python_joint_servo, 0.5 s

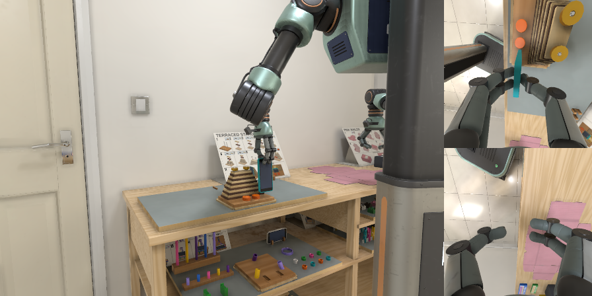R joints 4 -2 111 -2 -115 -31, 422 -228 192, 0 0 -100, 87 50 0, 35, tips 0 -26 130, 12 26 131, -12 25 131. L joints -22 32 128 34 -105 -135, 279 309 176, -10 -4 -99, 90 42 -10, 4, tips 0 9 145, 12 -11 146, -12 -12 146. Torso joints 870. Base. Camera -700 537 326, 99 -7 -10, -7 -100 -2
right.servo_j([0.070, -0.034, 1.932, -0.037, -2.002, -0.532])
right.gripper.move(0.035)
right.move_thumb(0.000, -0.026, 0.130)
right.move_index(0.012, 0.026, 0.131)
right.move_middle(-0.012, 0.025, 0.131)
left.servo_j([-0.376, 0.556, 2.225, 0.598, -1.836, -2.357])
left.gripper.move(0.004)
left.move_thumb(0.000, 0.009, 0.145)
left.move_index(0.012, -0.011, 0.146)
left.move_middle(-0.012, -0.012, 0.146)
torso.move(0.870)
base.move(0.000, 0.000, 0.000)

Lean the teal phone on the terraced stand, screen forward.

right.servo_j([0.067, -0.032, 1.936, -0.036, -2.002, -0.532])
right.move_index(0.012, 0.025, 0.131)
left.servo_j([-0.304, 0.891, 1.962, 1.015, -1.730, -2.396])
left.gripper.move(0.000)
left.move_thumb(0.000, -0.012, 0.133)
left.move_index(0.012, 0.007, 0.138)
left.move_middle(-0.012, 0.006, 0.138)
